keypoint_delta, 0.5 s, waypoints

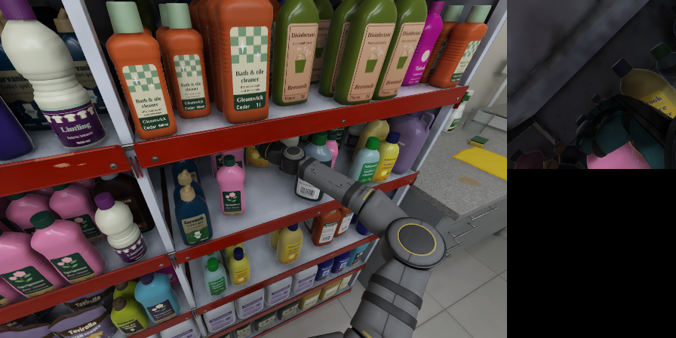R -67 319 613, -100 -3 9, 9 2 100, 25, tips 13 20 104, 20 57 105, 5 57 105. Base. Head -9 37. Camera 1573, 0 60 80, 100 0 0

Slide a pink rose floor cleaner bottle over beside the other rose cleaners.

R489504516503499495495498466t504517496i499492498m500492497 B500500500 E500500
